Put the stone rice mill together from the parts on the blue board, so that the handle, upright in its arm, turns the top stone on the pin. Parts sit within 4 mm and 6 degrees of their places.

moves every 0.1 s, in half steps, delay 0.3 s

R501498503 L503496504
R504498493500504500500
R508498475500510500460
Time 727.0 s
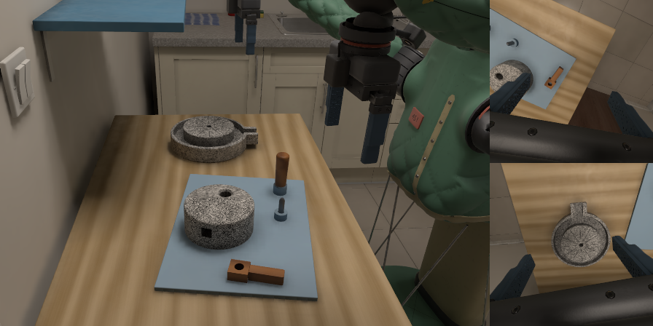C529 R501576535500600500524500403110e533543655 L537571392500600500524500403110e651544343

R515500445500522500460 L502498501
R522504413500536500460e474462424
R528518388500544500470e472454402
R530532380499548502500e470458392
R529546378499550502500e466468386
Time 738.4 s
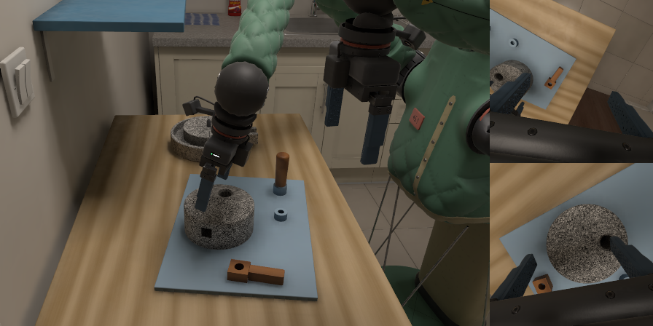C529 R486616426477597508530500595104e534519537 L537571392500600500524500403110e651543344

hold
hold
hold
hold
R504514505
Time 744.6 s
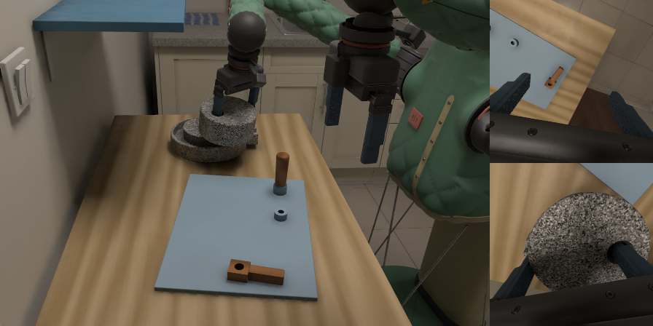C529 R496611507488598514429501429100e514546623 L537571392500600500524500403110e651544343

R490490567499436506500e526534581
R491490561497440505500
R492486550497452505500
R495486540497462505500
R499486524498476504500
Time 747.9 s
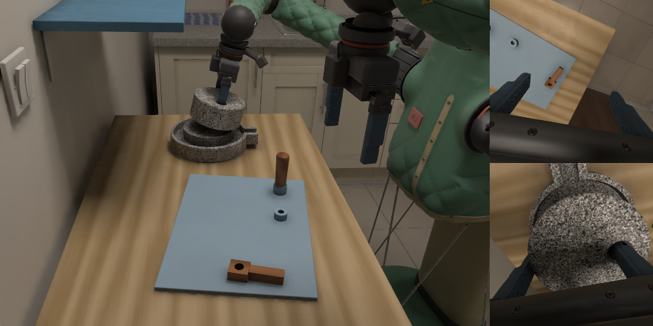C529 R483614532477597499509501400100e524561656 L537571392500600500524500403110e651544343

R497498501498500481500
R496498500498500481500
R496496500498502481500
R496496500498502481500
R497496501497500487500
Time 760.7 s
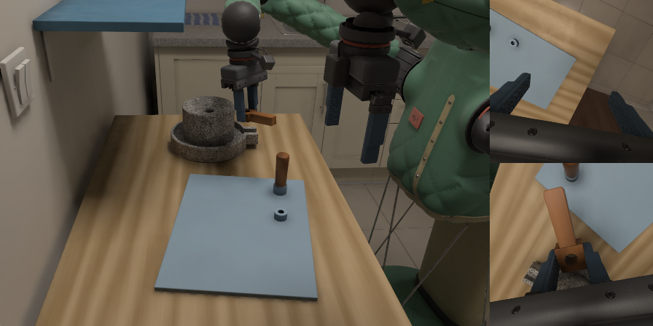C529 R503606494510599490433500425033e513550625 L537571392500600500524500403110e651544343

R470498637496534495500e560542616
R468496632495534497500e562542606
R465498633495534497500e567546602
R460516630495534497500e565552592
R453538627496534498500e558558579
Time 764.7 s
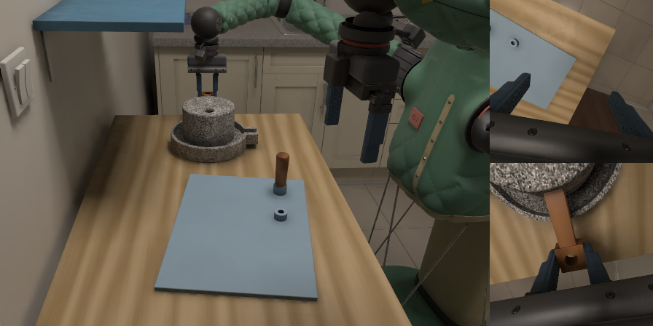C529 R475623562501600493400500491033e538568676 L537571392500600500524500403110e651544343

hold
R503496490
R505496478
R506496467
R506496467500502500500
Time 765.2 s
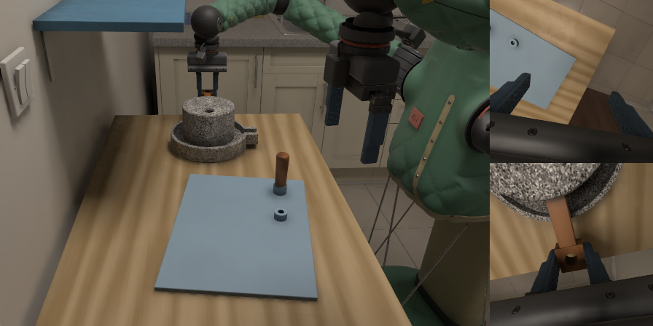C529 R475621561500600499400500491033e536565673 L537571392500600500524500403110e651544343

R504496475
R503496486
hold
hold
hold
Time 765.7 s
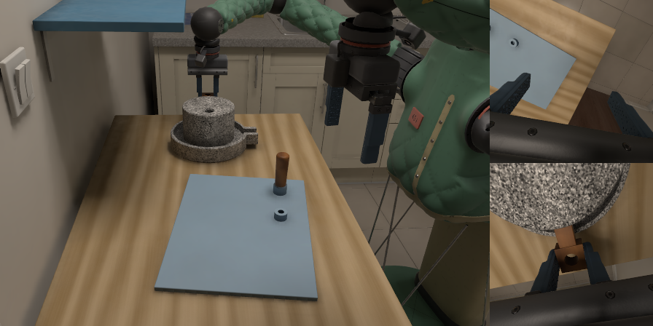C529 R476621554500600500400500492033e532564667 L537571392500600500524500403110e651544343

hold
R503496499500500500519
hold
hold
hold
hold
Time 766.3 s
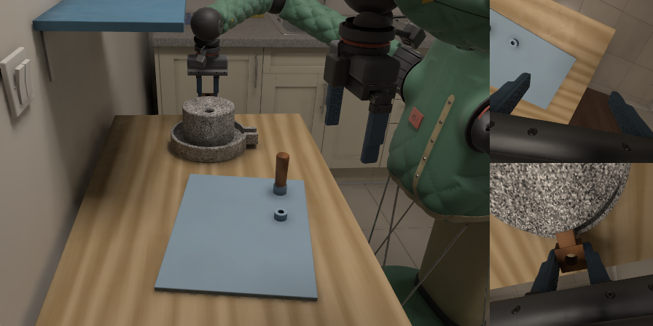C529 R476621553500600500400500492033e532563667 L537571392500600500524500403110e651544343

R501498503
R501490503
R501476503e497488492
R504464497497500501500
R511464488496502500500
R525462468492504498504
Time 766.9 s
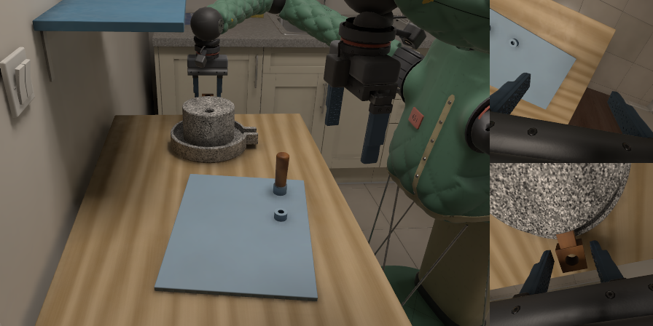C529 R476620553500600500400500492052e532563667 L537571392500600500524500403110e651544343

R542450441485506499500
R557450415479508501500e486478470
R568464398476508499500e483478467
R575480390473510500500e478488464
R575492388471510499500e474494462
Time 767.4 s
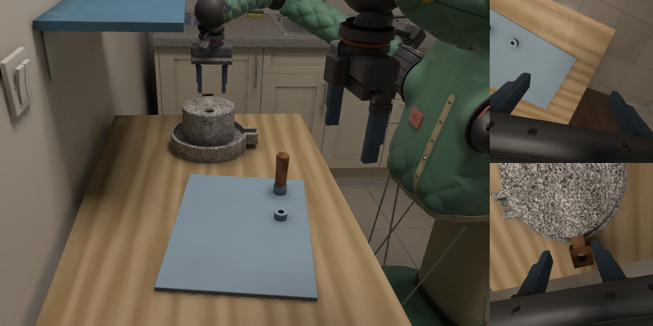C529 R481610546500600494400500494056e532559665 L537571392500600500524500403110e651544343

R575496390471510499500
R576496386470512501500
R575496388470512501500e470492449
R576496386470510502500e470486444
R575496390470510502500e471482438
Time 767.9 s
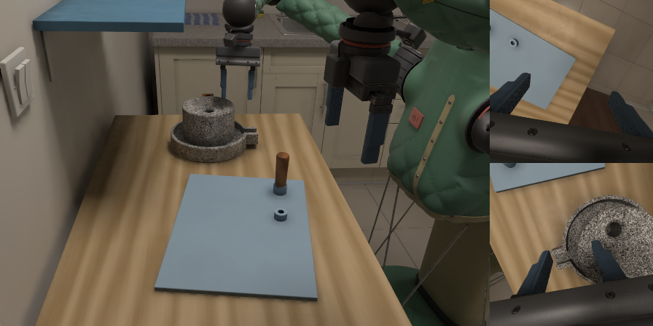C529 R499605517499596471400500503056e527555656 L537571392500600500524500403110e651544343

R574496392471510503500e470480431
R565500403474510502500e473482430
R554506422479508502500e476488438
R535512449486504502500e479496453
R516516477492502503500
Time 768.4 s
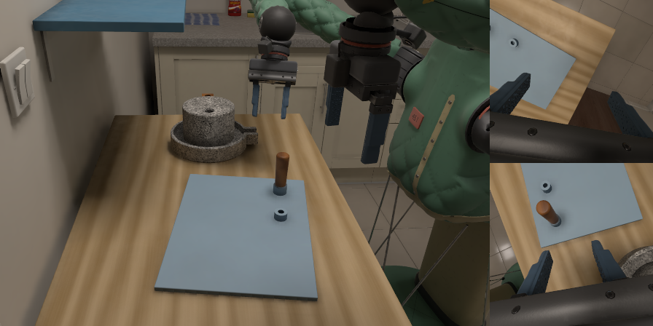C529 R518605487493585448401500514056e521549641 L538571392500600500524500403110e651544343

R505516496
R503510504
R504504502498500499500
R502500501
hold
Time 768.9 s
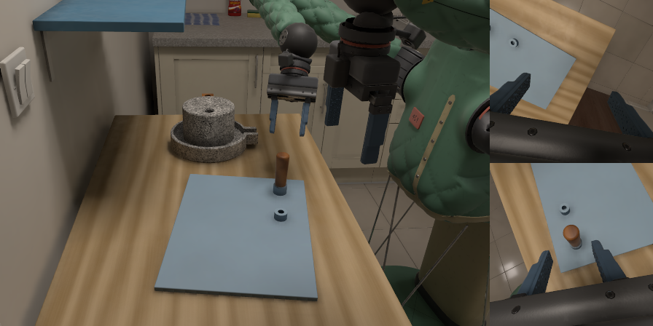C529 R526608475489579440402499518056e517546632 L537571392500600500524500403110e651543344

hold
hold
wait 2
R502498505
hold
hold
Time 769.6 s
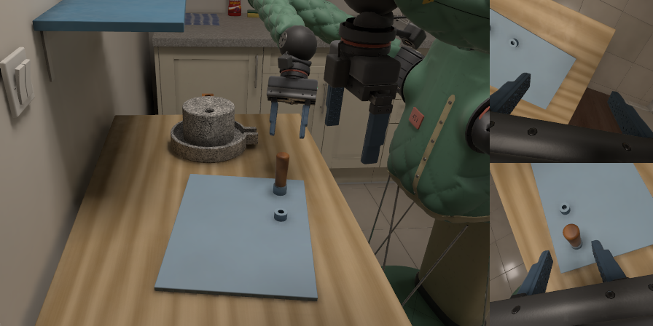C529 R526609474489579439402500518056e517547632 L537571392500600500524500403110e651543343

hold
R499514493
R496532482
R492546471e475518456
R494552463e472518445
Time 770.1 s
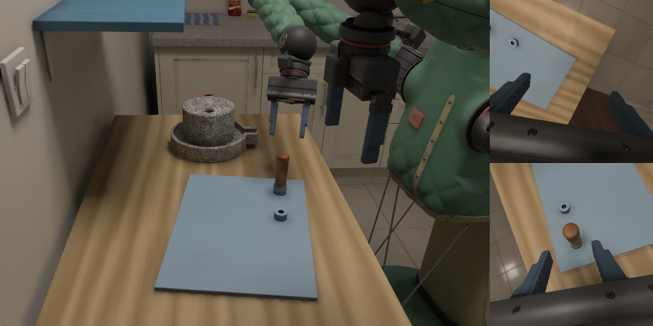C529 R526610475489579439402500518056e517547632 L537571392500600500524500403110e651543343

R496554460e469522442
R495552461e471526442
R494546468
R496536473
R498518486
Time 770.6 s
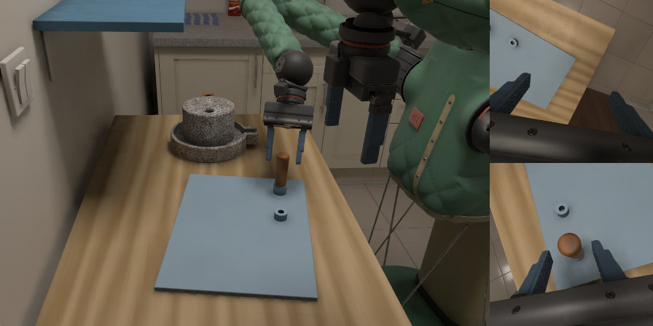C529 R524623465489579439402500518056e511551621 L537571391500600500524500403110e651543343

hold
hold
R501496503500500500460
R502496501500500500460
R502498501500500500460
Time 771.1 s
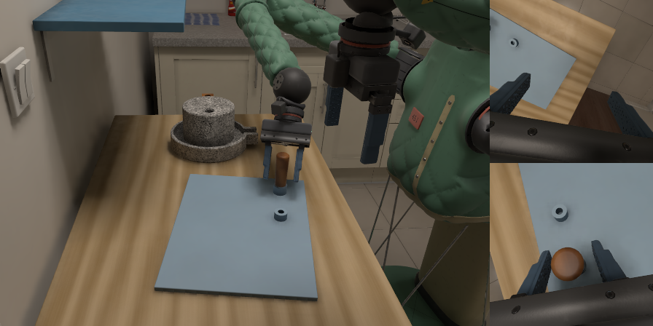C529 R523630460489579439402500518056e507555614 L537571392500600500524500403110e651543344

R501498503500500500460
R501496503500500500467
hold
hold
hold
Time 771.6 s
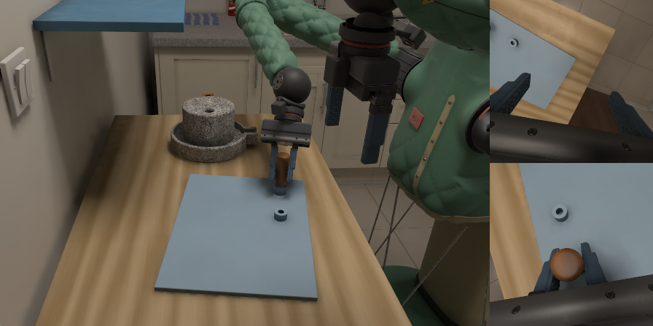C529 R523630460489579440402500518028e507555614 L537571391500600500524500403110e651543344

R503480504
R500460504e507484504
R496432512e515474514
R492414525e521474533
R479402554e529482567
R467408582e533500593
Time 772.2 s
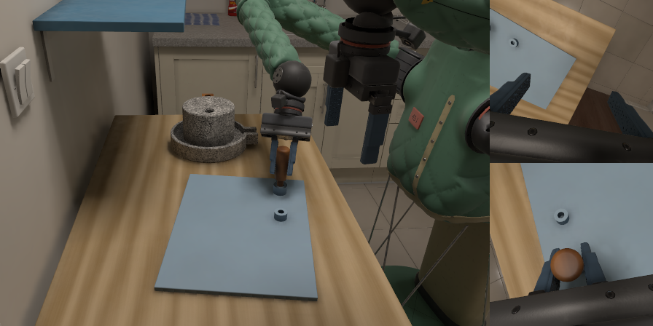C529 R523625461489579440402500518027e509553615 L537571392500600500524500403110e651543344

R458410600e536514606
R454422602e536522604
R450436611e540534606
R447458617500500500500e542546607
R447478621e544552606
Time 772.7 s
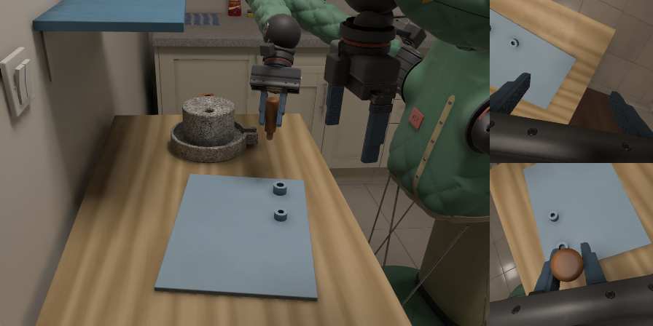C529 R515601479489579439402500518027e518549635 L537571392500600500524500403110e651543344

R447492621498500499500e545558597
R446498623e549560593
R445498625e551560585
R446498623e551556576
R447498621e551548567
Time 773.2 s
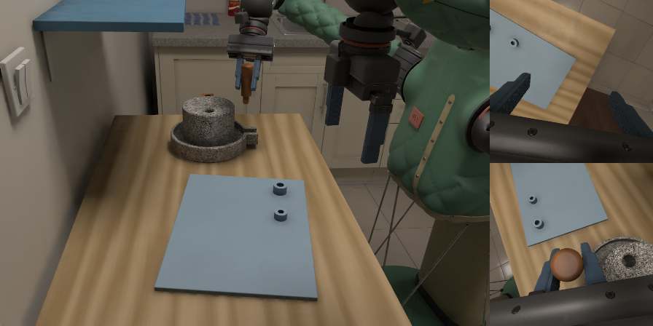C529 R501594509490578438402501518027e531559664 L537571392500600500524500403110e651544343

R445502625499500502500e553552563
R447508621e550548555
R451516612e544544545
R454520602500502500500e538536535
R469522569
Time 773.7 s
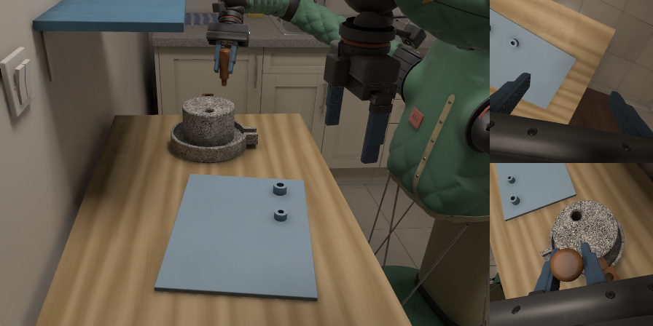C529 R486594542489577438402500517027e547574685 L537571392500600500524500403110e651544343

R483518538
R495512513
R500506504
hold
hold
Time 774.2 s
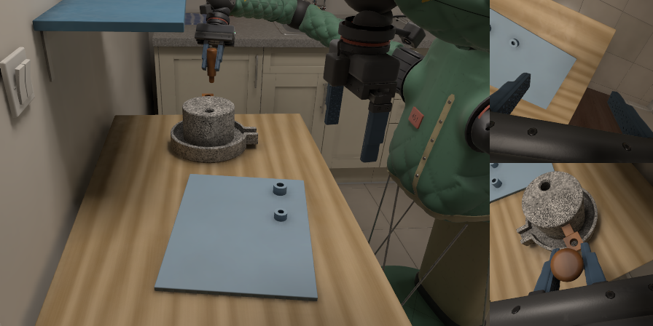C529 R477600561489577438402501518027e557583695 L537571392500600500524500403110e651544343

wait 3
R502496496
hold
hold
R503498499
hold
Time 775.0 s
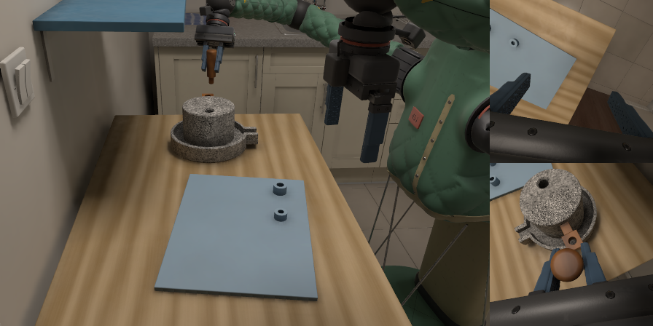C529 R477601561489577438402501518027e557583695 L537571392500600500524500403110e651544343

R504498497
R499500484
R497504467
R495506453
R495508448
R496508460
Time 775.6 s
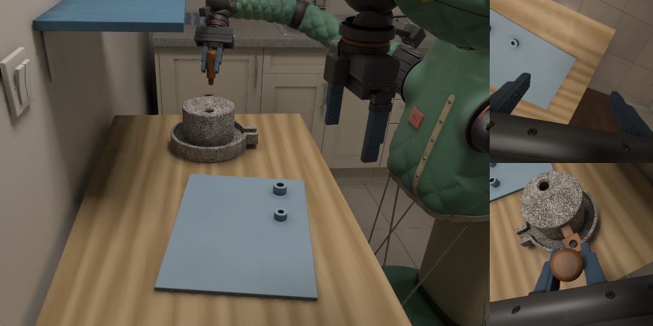C529 R477601559489577438402501518027e556583694 L537570392500600500524500403110e651544343

R499508475
R501508489
R502512496e492498494
R502518501e494500495
R502520501e492504494
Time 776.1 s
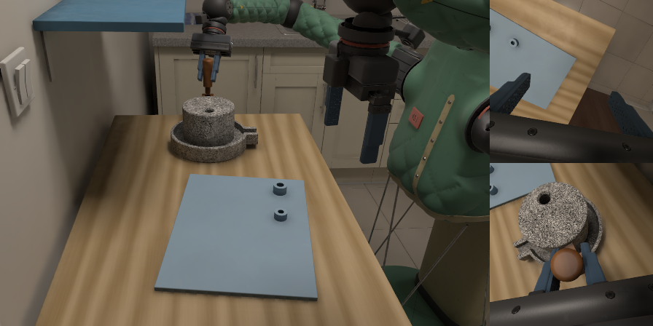C529 R475604549489578438402501518027e549581689 L537571392500600500524500403110e651544343

R503518499e493506496
R503516499
R503512499
R503508499
hold
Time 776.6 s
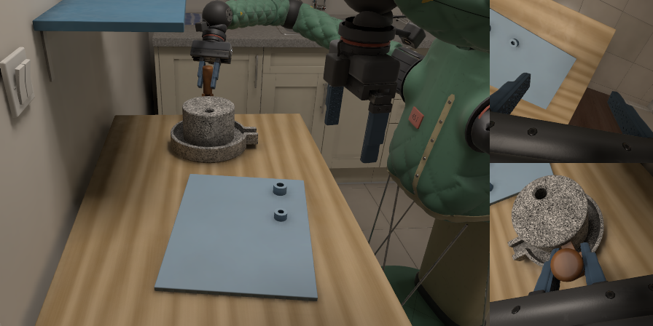C529 R475609549489578438402500518027e549581689 L537571392500600500524500403110e651544343

hold
hold
R503498499500500500510
hold
hold
hold
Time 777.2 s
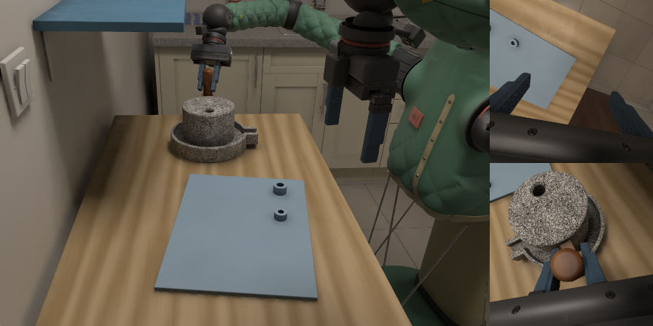C529 R475611549489578438402500518027e549582689 L537571392500600500524500403110e651544343

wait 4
R502498501
hold
hold
hold
R504492518500500500513
R509486536
R513478554
R514468561500500500520
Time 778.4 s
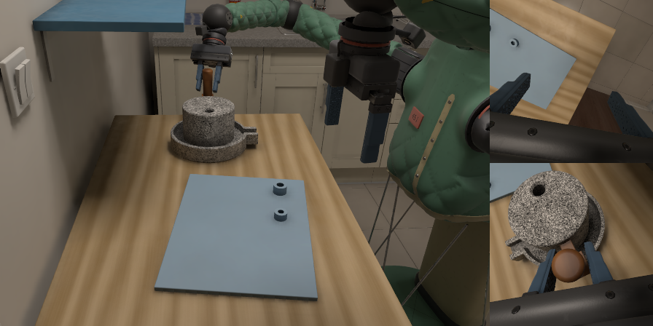C529 R475611549489578438402501518037e549582689 L537571392500600500524500403110e651544343

R512450565
R512430565
R513418563e529494517
R513418558e523490512
R510434546e516492508
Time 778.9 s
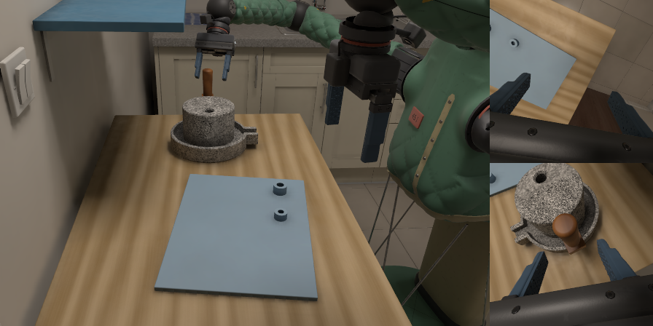C529 R478604562489577438402501518070e558585696 L538570392500600500524500403110e651544343

R508454529
R504478513
hold
hold
hold
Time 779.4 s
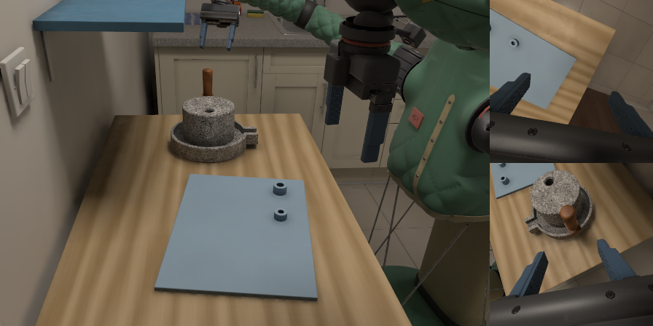C529 R480587575489577438402501518070e565584700 L538570392500600500524500403110e651544343

R504496500
hold
hold
R504496497
hold
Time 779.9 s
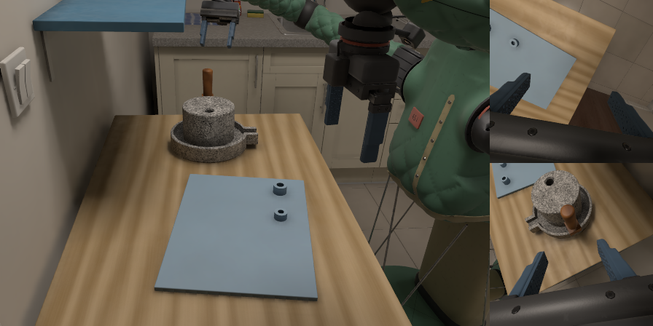C529 R480586576489578438402501518070e565584700 L537571392500600500524500403110e651544343

hold
hold
hold
hold
hold
hold
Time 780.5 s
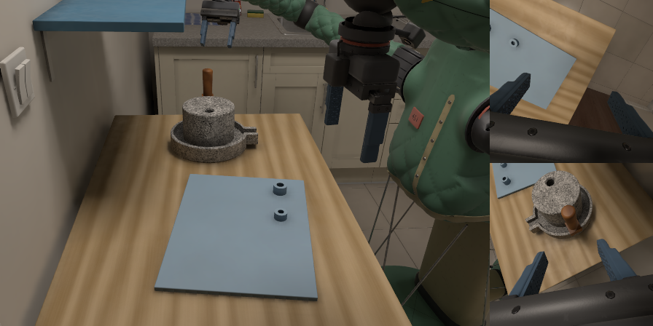C529 R481586576489578438402501518070e565584700 L537571392500600500524500403110e651544343

hold
hold
hold
hold
hold
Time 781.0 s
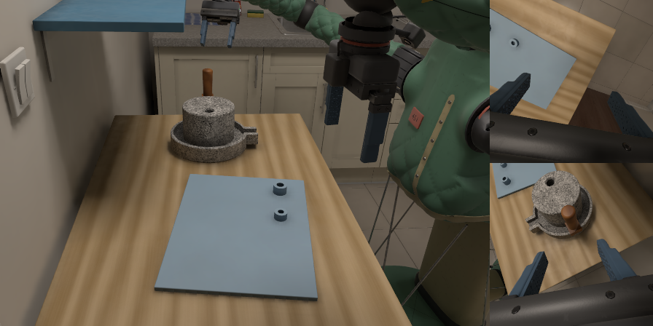C529 R481586576489578438402501518070e565584700 L537571392500600500524500403110e651544343

done
